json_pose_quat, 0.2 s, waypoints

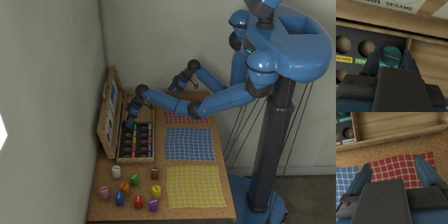R 436 -251 959, 57 0 -82, 0 -100 0, 94. L 678 -93 879, 38 -1 -93, 0 -100 1, 47. Base. Camera 513 1513 2154, -3 -80 -60, -100 3 1
{"right": {"position": [0.436, -0.251, 0.959], "rotation": [0.001, -0.954, -0.001, -0.298], "gripper": 0.094}, "left": {"position": [0.678, -0.093, 0.879], "rotation": [0.003, 0.981, 0.000, 0.192], "gripper": 0.047}, "base": [0.000, 0.000, 0.000]}

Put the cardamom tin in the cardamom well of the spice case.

{"left": {"position": [0.678, -0.092, 0.895]}}
